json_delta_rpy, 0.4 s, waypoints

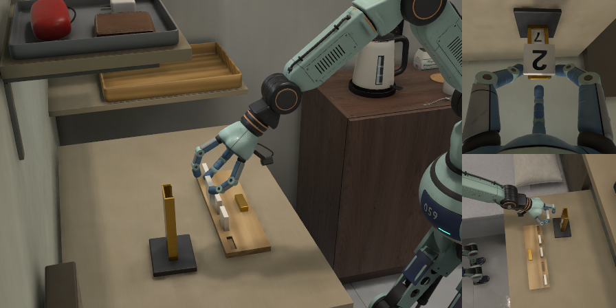R 673 -106 1026, 68 -11 -72, 52 77 38, 45, tips 0 -35 147, 29 19 147, -19 11 143. Camera 1110 960 1729, -37 -79 -49, -90 43 -1

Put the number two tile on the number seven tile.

{"arm": {"position": {"x": 66.5, "y": -12.2, "z": 67.1}, "rotation": {"roll": -1.4, "pitch": 0.0, "yaw": -2.6}, "grip": 0.17, "thumb": {"thumb_x": 0.0, "thumb_y": 14.7, "thumb_z": -4.4}, "index": {"index_x": -14.5, "index_y": -16.6, "index_z": -6.1}, "middle": {"middle_x": 4.9, "middle_y": -3.2, "middle_z": -1.5}}}
